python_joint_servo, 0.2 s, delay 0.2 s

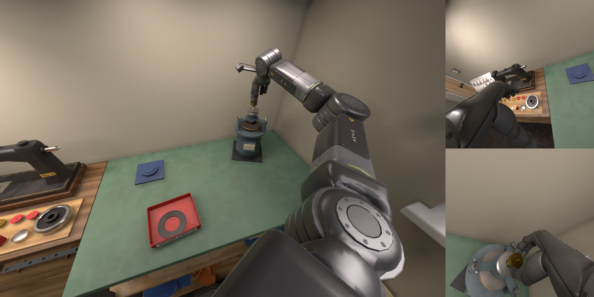R joints 100 77 -83 67 -117 76 -141, 471 -680 328, 0 0 -100, 65 -76 0, 25, tips 15 24 124, 24 64 125, 6 62 125, -10 43 56, -22 41 51. L joints 111 37 -84 95 -104 86 -123, 530 146 418, 0 0 -100, -100 0 0, 96, tips 15 12 123, 21 -106 124, 4 -106 125, -13 -107 122, -28 -104 102. Torso joints 348. Base. Head -44 40. Camera 58 -61 649, 54 -53 -65, -69 -72 1
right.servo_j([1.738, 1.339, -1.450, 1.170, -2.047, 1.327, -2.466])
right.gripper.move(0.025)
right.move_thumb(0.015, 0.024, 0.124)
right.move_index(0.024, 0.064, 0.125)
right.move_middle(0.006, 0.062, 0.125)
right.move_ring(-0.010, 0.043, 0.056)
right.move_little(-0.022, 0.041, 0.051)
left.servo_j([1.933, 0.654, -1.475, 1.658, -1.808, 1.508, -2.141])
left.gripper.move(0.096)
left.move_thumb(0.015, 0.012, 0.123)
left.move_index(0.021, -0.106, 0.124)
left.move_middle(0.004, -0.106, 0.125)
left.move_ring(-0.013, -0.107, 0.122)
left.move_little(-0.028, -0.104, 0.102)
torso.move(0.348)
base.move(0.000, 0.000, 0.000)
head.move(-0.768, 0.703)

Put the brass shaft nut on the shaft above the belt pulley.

right.servo_j([1.719, 1.341, -1.455, 1.167, -2.043, 1.304, -2.461])
right.gripper.move(0.010)
right.move_thumb(0.017, 0.038, 0.121)
right.move_index(0.023, 0.056, 0.123)
right.move_middle(0.006, 0.056, 0.123)
right.move_little(-0.021, 0.041, 0.051)
base.move(0.000, 0.000, -0.001)
